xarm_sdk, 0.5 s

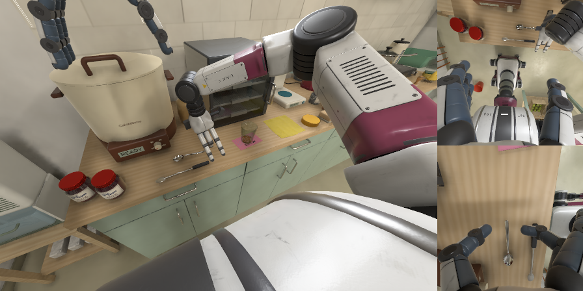R 561 -177 62, 0 -16 -99, -100 -5 1, 47, tips 0 -40 139, 23 103 129, 0 24 131, -23 103 129. L 460 -5 417, 0 0 -100, 0 -100 0, 126, tips 0 76 145, 23 -74 147, 0 -74 147, -23 -74 147. Camera 140 -34 468, 65 -30 -70, -42 -91 0
right.set_servo_cartesian([561.3, -176.6, 62.4, 179.3, -9.2, -87.2])
right.set_gripper_position(316)
right.move_thumb(0.0, -40.3, 139.1)
right.move_index(23.0, 102.6, 128.9)
right.move_middle(0.0, 24.3, 131.1)
right.move_ring(-23.0, 102.8, 129.0)
left.set_servo_cartesian([459.9, -5.1, 417.3, 180.0, -0.1, 0.0])
left.set_gripper_position(850)
left.move_thumb(0.0, 75.7, 144.9)
left.move_index(23.0, -74.1, 146.5)
left.move_middle(0.0, -74.1, 146.5)
left.move_ring(-23.0, -74.1, 146.5)

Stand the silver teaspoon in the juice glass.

right.set_servo_cartesian([568.1, -148.6, 42.4, 177.7, -0.1, -89.9])
right.set_gripper_position(174)
right.move_thumb(0.0, -24.5, 129.2)
right.move_index(23.0, 102.6, 128.8)
right.move_middle(0.0, 17.9, 131.1)
right.move_ring(-23.0, 103.0, 129.0)
left.set_servo_cartesian([460.3, -5.3, 417.0, 180.0, 0.0, 0.0])
